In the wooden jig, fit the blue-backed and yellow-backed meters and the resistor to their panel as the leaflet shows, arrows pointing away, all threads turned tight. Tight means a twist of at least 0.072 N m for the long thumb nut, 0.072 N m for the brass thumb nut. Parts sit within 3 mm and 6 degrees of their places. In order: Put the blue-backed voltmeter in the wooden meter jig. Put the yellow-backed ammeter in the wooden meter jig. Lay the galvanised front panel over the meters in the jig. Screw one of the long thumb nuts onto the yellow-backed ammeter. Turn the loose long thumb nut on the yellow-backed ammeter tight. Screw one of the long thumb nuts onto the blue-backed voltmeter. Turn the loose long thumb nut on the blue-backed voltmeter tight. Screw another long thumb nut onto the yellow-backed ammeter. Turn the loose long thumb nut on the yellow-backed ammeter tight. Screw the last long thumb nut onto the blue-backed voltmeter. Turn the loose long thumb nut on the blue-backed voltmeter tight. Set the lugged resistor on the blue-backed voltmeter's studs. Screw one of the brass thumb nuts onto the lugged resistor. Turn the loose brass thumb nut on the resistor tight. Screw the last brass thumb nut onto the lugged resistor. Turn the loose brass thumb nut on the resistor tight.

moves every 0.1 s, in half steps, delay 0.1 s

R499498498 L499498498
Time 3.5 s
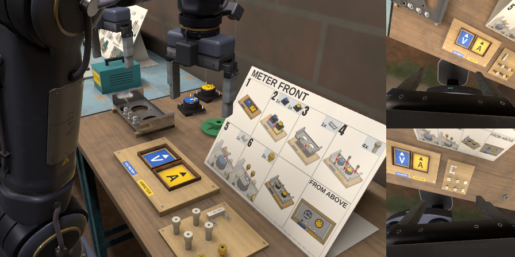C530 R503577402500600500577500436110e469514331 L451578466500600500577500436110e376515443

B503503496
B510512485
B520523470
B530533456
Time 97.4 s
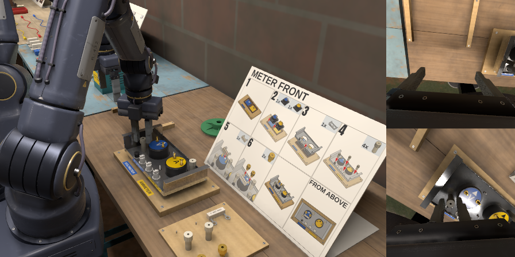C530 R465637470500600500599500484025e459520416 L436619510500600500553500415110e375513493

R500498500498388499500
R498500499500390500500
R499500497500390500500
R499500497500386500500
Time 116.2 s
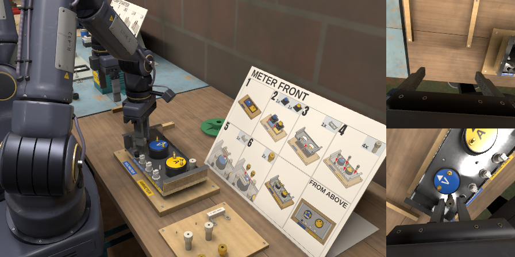C530 R465637469500600499480499402024e441520423 L436619510500600500553500415110e375513493

R499500497500388500500
R499500497500388500500
R499498497500388500500
R499498497499388502500
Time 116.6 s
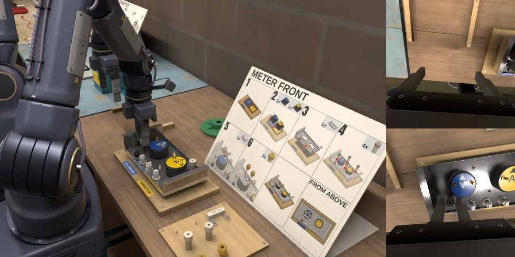C530 R465637469501600500557499418024e451520419 L436619510500600500553500415110e375513493

R499500497499390502500
R500500500500388500500
R498498499500386500500
R499498497500386500500
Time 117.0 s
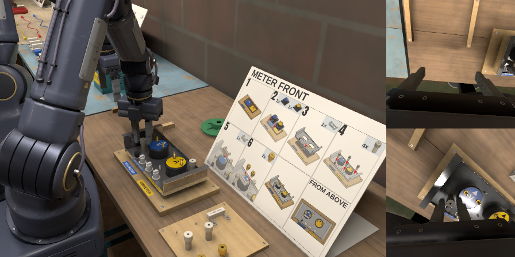C530 R465637469500600500599500483024e460521417 L436619510500600500553500415110e375513493

R499498497499390502500
R499500497499388502500
R500500500500390500500
R498500499500388500500
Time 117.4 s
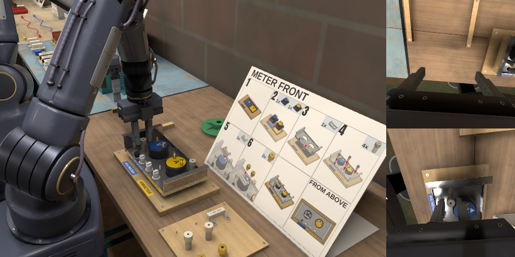C530 R465637469500600499580500560024e469523414 L436619510500600500553500415110e375513493

R499498497500388500500e530514492
R499498497500390500500
R499500497500390500500
R499500497499388502500
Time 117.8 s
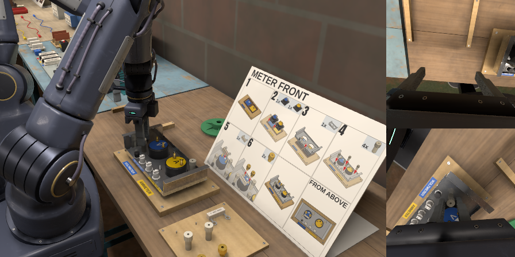C530 R465637469501600500503500600024e477527411 L436619510500600500553500415110e375513493

R498500499499388502500
R498498499500388500500
R498498499500386500500
R499500497500394500475
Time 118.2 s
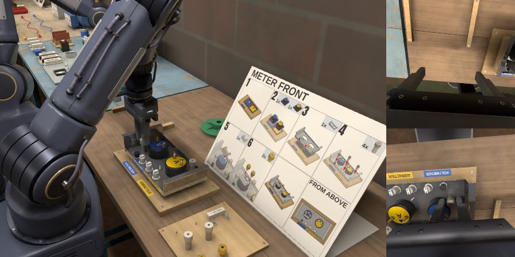C530 R465637469500600500438501578024e483531410 L436619510500600500553500415110e375513493

R501500498500428500500
R499500497500466500500
R498498499500490500500
hold
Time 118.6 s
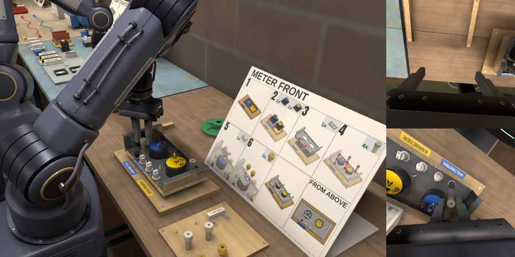C530 R465637469500600500407500536017e488534409 L436619510500600500553500415110e375513493

hold
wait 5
R501498496
hold
hold
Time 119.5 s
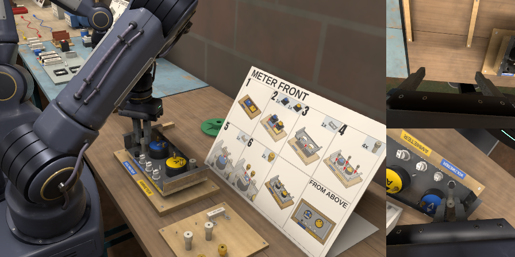C530 R465637469500600500406500535016e488534409 L436619510500600500553500415110e375513493

R501500496500546500500
R499500497500592500500
R499500497500616500500
R501500496500616500500
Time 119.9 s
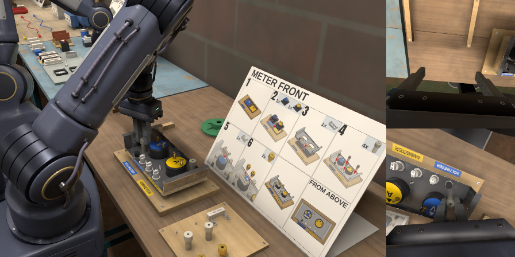C530 R465637469500600500421500561016e485532410 L436619510500600500553500415110e375513493

R501500496500614500500
R501500496499616497500
R501500496499616497500
R501500496501614498500
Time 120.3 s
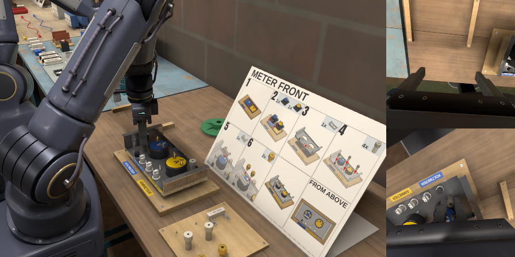C530 R465637469500600500492500600016e478528411 L436619510500600500553500415110e375513493

R501500496500616500500
R501500496500616500500
R501500496498614499500
R501500496498614499500
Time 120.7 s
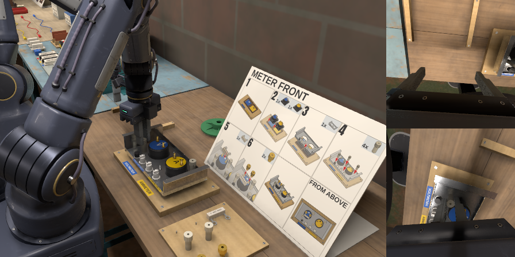C530 R465637469500600500574500567016e469524414 L436619510500600500553500415110e375513493

R499500494499618497500e450486516
R499500494499616497500
R499500494498614499500
R501500496500616500500
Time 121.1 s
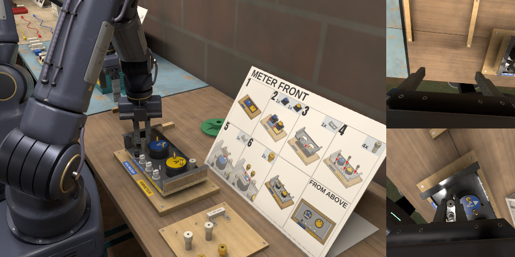C530 R465637469500600500600500492016e460521416 L436619510500600500553500415110e375513493

R501500496498616499500
R501500496498616499500
R499500494498614499500
R499500494499616497500
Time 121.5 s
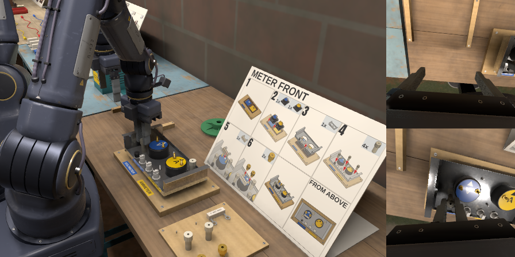C530 R465637469500600500569500428016e454520419 L436619510500600500553500415110e375513493

R499500494498616499500
R499500494498616499500
R499500494498616499500
R499500494498614499500e442508523
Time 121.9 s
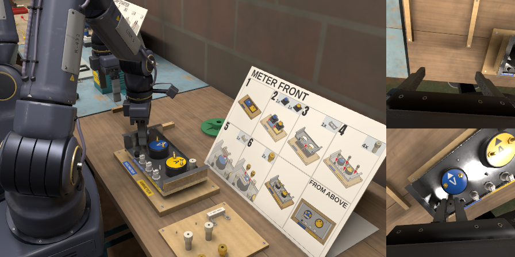C530 R465637469500600500493500400016e444520422 L436619510500600500553500415110e375513493

R499500494498616499500
R498500496498616499500
R498500496498614499500
R498500496500606500510
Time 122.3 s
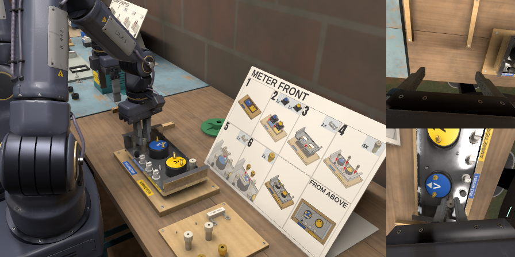C530 R465637469500600500422500437016e433522426 L436619510500600500553500415110e375513493

R499500497500556500509
R499500497499500502500
R499500497499444502500
R498500496500408500500
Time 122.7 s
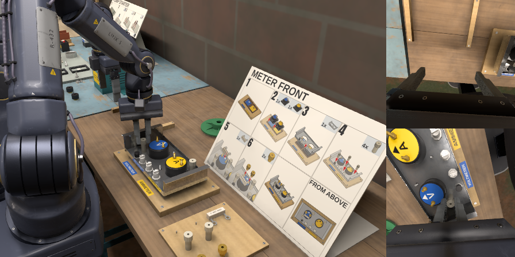C530 R465637469500600500403500474016e428524428 L436619510500600500553500415110e375513493

R499498497500388500500
R499498497500386500500
R501498498502386501500
R499498497502386501500
